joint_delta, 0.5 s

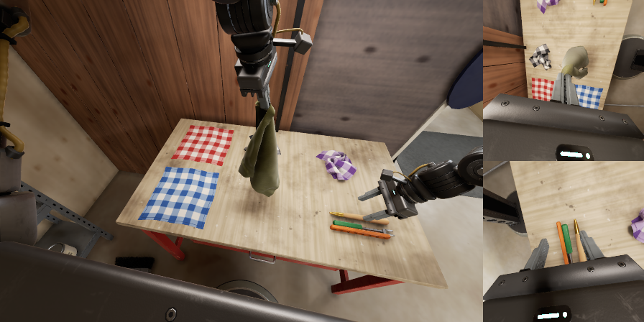R joints 73 63 -85 105 -66 9 41, 460 -337 979, 0 42 -91, 100 1 0, 60. L joints 130 12 -106 101 -62 21 84, 532 31 1281, 26 -21 -94, -94 15 -29, 2. Torso joints 848. Base. Camera 125 14 1539, 63 12 -77, 18 -98 0

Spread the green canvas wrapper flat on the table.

L498501501496498500599498 B500500500
